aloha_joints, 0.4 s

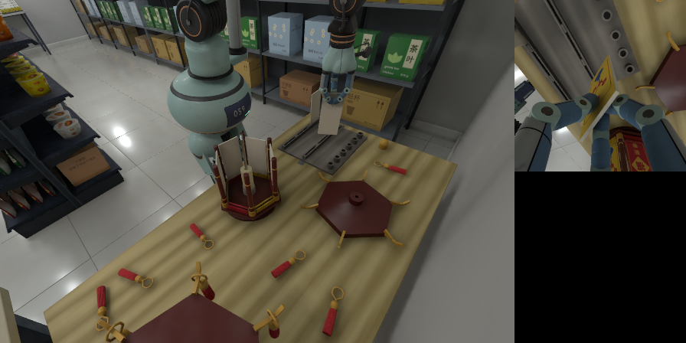R joints -7 24 117 1 35 70, 429 59 216, 0 2 -100, 44 -90 -2, 0, tips 0 -10 147, 5 5 146, -6 5 146. Torso joints 318. Base. Camera 649 -595 562, -47 55 -69, 81 58 -8
[-0.125, 0.422, 2.037, 0.014, 0.606, 1.229, 0.00, 0.000, -0.010, 0.147, 0.005, 0.005, 0.146, -0.006, 0.005, 0.146, 0.318, 0.000, 0.000, 0.000]

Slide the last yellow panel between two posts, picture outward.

[0.056, 0.518, 1.865, 0.028, 0.672, 1.629, 0.02, 0.000, 0.005, 0.139, -0.011, -0.006, 0.135, 0.009, -0.006, 0.135, 0.318, 0.000, 0.000, 0.000]
